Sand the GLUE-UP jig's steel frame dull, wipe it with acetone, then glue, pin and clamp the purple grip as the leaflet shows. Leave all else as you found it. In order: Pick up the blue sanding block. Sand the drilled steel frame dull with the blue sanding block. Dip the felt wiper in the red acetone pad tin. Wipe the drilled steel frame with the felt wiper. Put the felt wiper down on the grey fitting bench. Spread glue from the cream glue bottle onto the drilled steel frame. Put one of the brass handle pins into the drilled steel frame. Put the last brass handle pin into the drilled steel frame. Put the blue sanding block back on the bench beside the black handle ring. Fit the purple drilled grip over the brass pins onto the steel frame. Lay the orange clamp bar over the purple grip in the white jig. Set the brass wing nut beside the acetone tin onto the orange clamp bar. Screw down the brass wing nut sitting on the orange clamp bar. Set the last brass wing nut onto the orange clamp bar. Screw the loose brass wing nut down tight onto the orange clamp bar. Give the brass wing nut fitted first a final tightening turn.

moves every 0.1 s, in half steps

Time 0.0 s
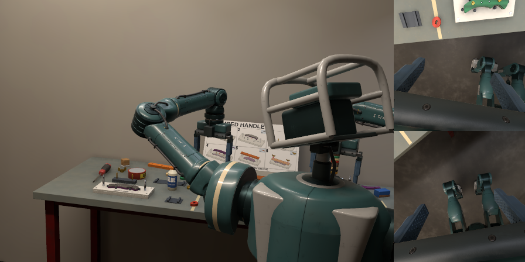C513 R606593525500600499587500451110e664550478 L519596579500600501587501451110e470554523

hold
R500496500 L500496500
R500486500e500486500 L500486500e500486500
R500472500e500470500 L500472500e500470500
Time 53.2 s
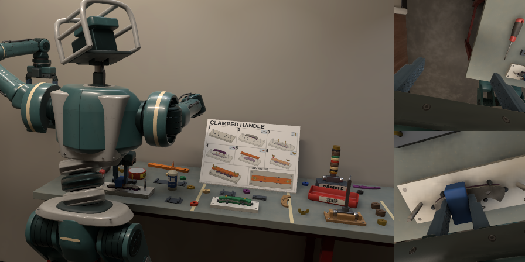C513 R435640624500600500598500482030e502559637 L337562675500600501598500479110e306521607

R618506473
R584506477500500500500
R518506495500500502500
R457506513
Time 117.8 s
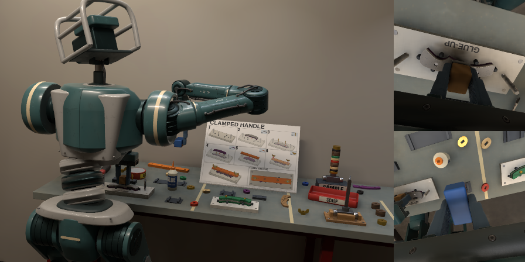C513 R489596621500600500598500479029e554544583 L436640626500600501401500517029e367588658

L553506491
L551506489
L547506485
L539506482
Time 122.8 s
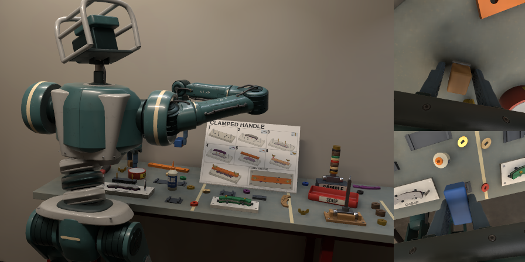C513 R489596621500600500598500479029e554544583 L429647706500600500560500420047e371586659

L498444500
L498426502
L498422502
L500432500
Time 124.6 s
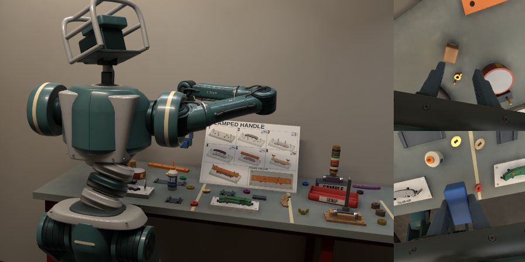C513 R495596619500600500599500483029e562544583 L431625702501600500562500422047e374577654

B489473516
B489470517
B488468519
L500500500 B487467520
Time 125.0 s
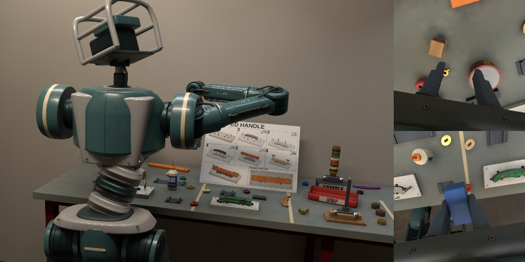C513 R503596615500600500599500488029e573544583 L436625695500600500566500425047e381577643

B487466521
B487464521
B486463522
B485462523
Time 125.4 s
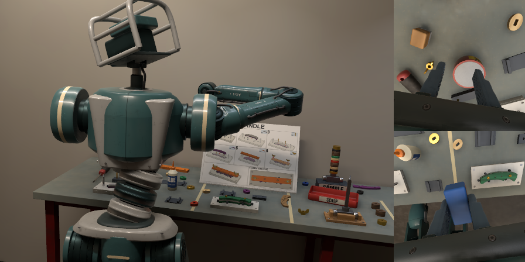C513 R515596611500600500600500495029e585544583 L442625685500600500572500430047e390577631

B485462523
B485462523
B486462523
B486462522
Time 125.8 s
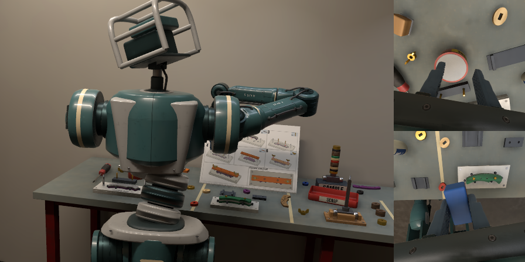C513 R527596607500600500600500503029e599544585 L448625676500600500577500436047e401577619

B486463522
B486465522
B487467520
B488468519
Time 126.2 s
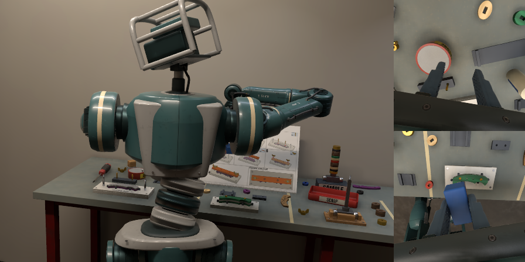C513 R537596605500600500600500509029e611544587 L454625669500600500580500440047e411577608

B489470518
B489473516
B490475515
B491478513
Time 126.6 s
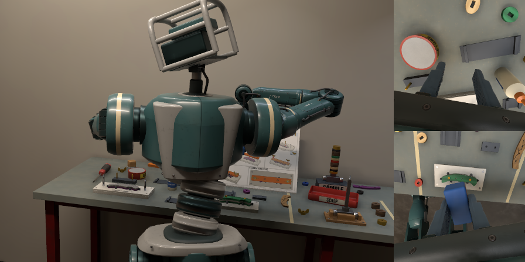C513 R547596603500600500599500514029e621544590 L460625663500600500584500445047e420577600

B492480512
B494484510
B495487508
B496490506
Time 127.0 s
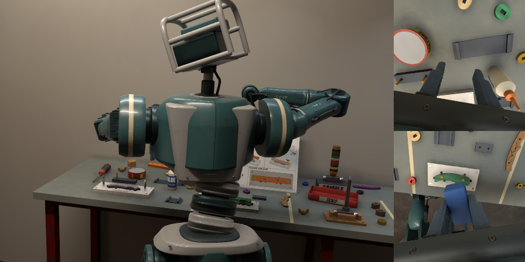C513 R552596603500600500598500517029e626544592 L464625660500600500585500448047e426577596

B497494504
hold
hold
hold
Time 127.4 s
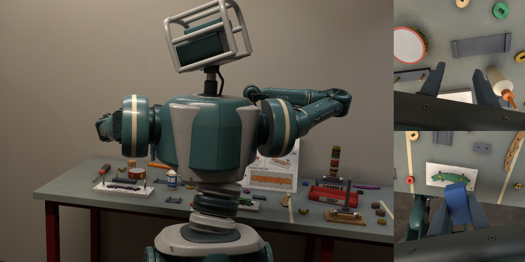C513 R553596603500600500598500518029e628544592 L465625659500600500586500449047e427577594

hold
L509480483510498493533
L516460463523496485500
L521450445533492482500
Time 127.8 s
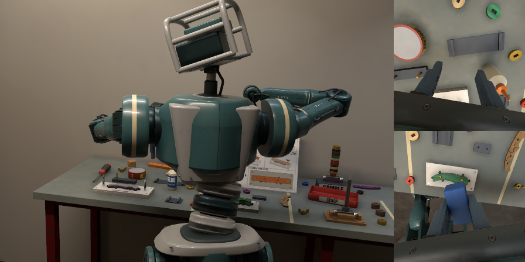C513 R553596603500600500598500518029e628544592 L466621655505599509587501450060e420579591

L526450435539492478500
L528470432546492475500
L531494424550490471500
L531522424550490471500
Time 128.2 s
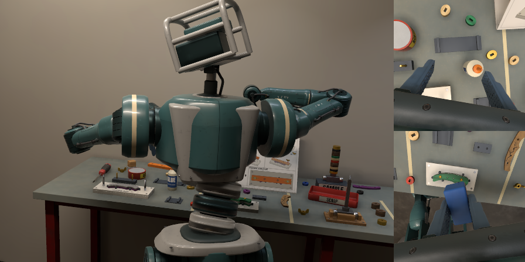C513 R553596603500600500598500518029e628544592 L472615640519588544590502457080e403586575

L528546434546492475500
L523554445537494480500
L517548455529494484500
L510530473519496489500
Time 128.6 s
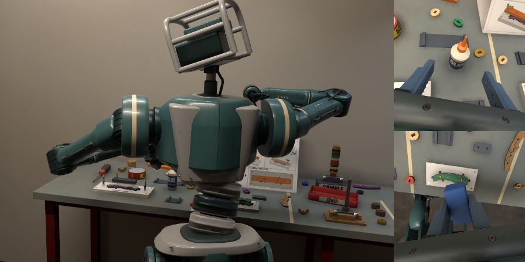C513 R553596603500600500598500518029e628544592 L477625628528567568593500462080e396599556

L505514488
L500502500502500500500
L500500502
hold
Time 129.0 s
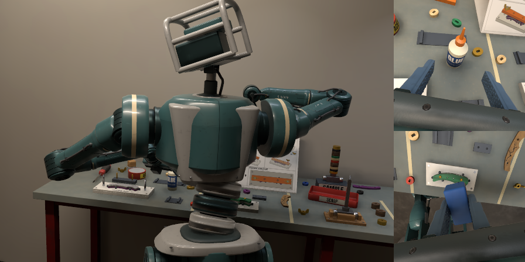C513 R553596603500600500598500518029e628544592 L478627626529564571593500463080e396601553

L501510512
L506526534500500500484e511504517
L509538547
L511540549
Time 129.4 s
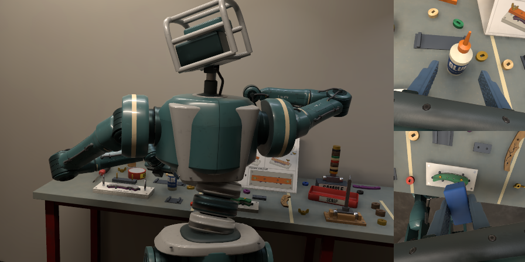C513 R553596603500600500598500518029e627544592 L479633634529564571593500463064e399602556

L513540547
L515538545
L516538541
L516536539
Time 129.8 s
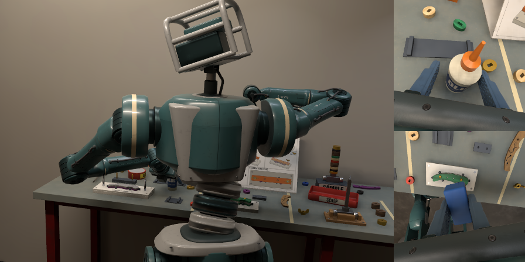C513 R553596603500600500598500518029e627544592 L482642644529564571593500463064e405606561

L512524527
L505510510
hold
L500500500500500500473
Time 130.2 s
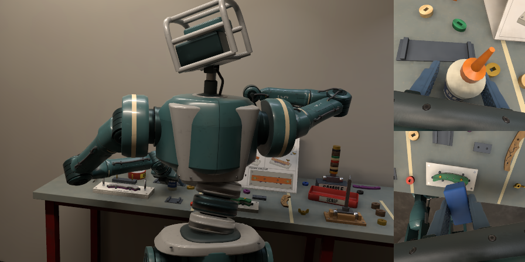C513 R553596603500600500598500518029e627544592 L483644646529564571593500463064e408607563

hold
hold
hold
hold
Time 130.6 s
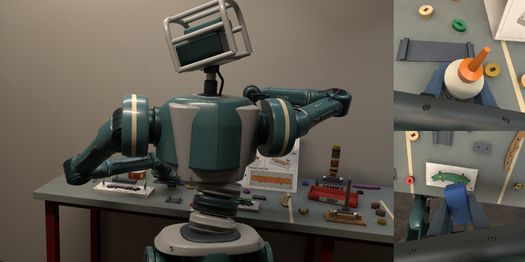C513 R553596603500600500598500518029e628544592 L483644646529564571593500463040e408607563

hold
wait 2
L498470498500502502500
L494444498504506508500
L480442493510520527500
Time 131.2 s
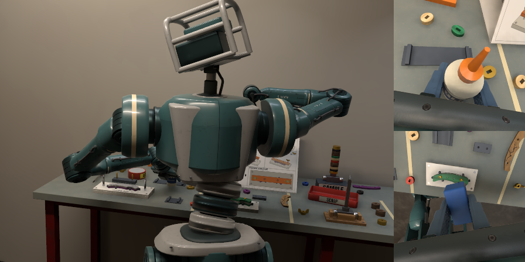C513 R553596603500600500598500518029e628544592 L483639646529564571592501462040e406605564

L467456486515536545500
L459462484521546557500
L457468481524552564500e456430499
L455470481524554566500
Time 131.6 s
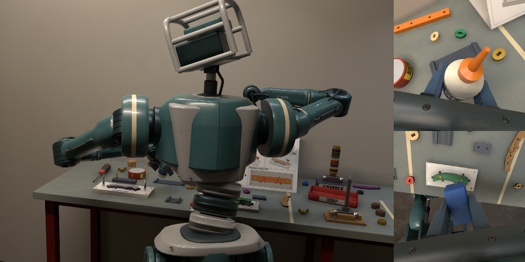C513 R553596603500600500598500518029e628544592 L474629643525565572564544438040e397591565

L455470481522554565500
L455472481522552565500
L453474481524552566500
L453480479522552565500
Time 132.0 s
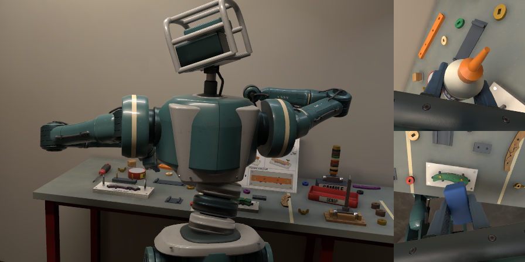C513 R553596603500600500598500518029e628544592 L464622638521564574505574433040e389578560

L453484479520552565500
L451488481520554567500
L451492481520554567500
L449496479518552567500
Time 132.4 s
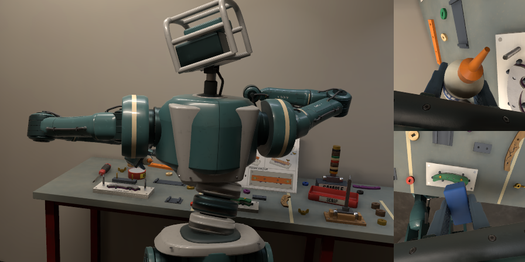C513 R553596603500600500598500518029e628544592 L453619634518564575443569456040e383569551

L447500477518552567500
L447504479518552569500
L447508479518552569500
L449508479518550567500
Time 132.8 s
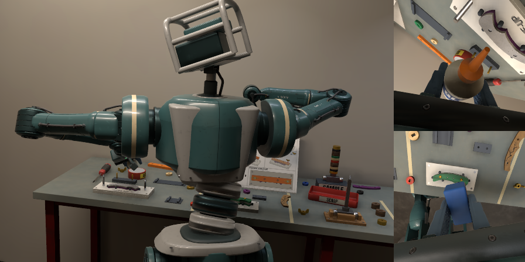C513 R553596603500600500598500518029e628544592 L442620629515563576405530494040e379564540

L451506479516546563500
L471504488510528539500
L492500498503510512500
L500500500
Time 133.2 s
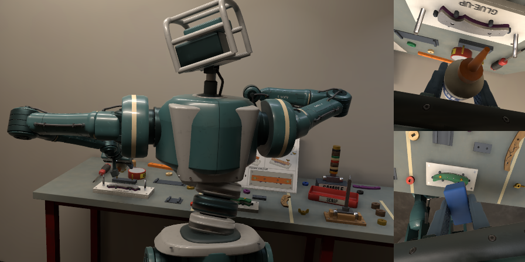C513 R553596603500600500598500518029e628544592 L435621626513561578401500517040e378563533

hold
L498500504502500500494
L490496525518500497500
L481494547537498492494
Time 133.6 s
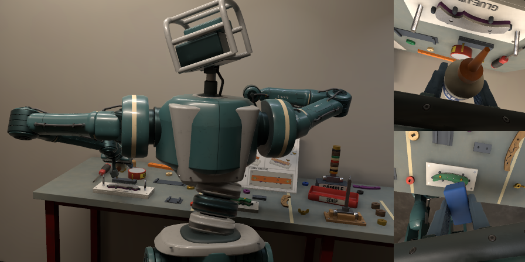C513 R553596603500600500598500518029e628544592 L434621628514557581401500517039e378564533

L479494553545500491500e504540498
L479494549545500491500e506552496
L477494547543500491500e508558496
L475496549543500493500
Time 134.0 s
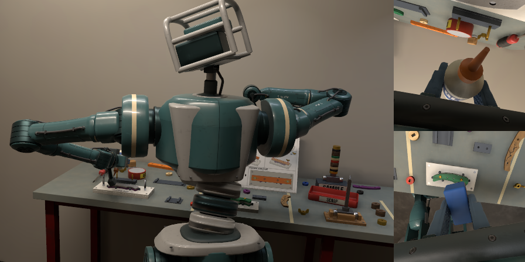C513 R553596603500600500598500518029e628544592 L429619640516526595401500517039e380574533

L473502548543498493500
L480508539537498492500
L489522519520500495500
L494528506
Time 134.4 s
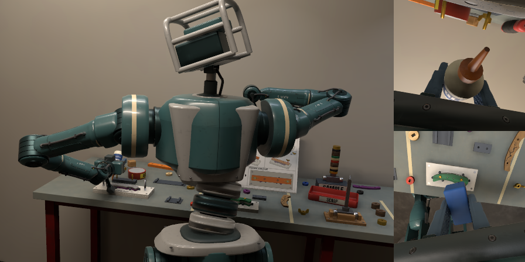C513 R553596603500600500598500518029e628544592 L424622648517501599401500517039e383585536

L496526500502500500500
L498518498
L500508500
hold
